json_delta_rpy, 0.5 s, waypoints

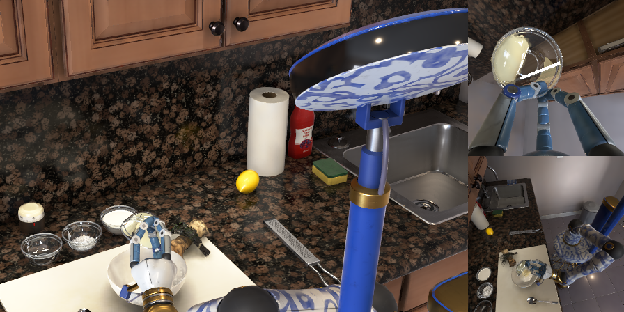R 450 258 218, 80 -29 52, -33 50 80, 4, tips 0 -8 144, -8 8 142, -10 -2 146. Camera -767 849 1100, 74 -48 -47, -53 -85 3

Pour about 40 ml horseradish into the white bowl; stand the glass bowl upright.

{"arm": {"position": {"x": -0.1, "y": -0.2, "z": 0.4}, "rotation": {"roll": -0.1, "pitch": -0.1, "yaw": 0.0}, "grip": 0.18, "thumb": {"thumb_x": -4.0, "thumb_y": 13.0, "thumb_z": -7.8}, "index": {"index_x": -15.3, "index_y": -22.8, "index_z": -20.3}, "middle": {"middle_x": 39.9, "middle_y": -1.2, "middle_z": -29.0}}}
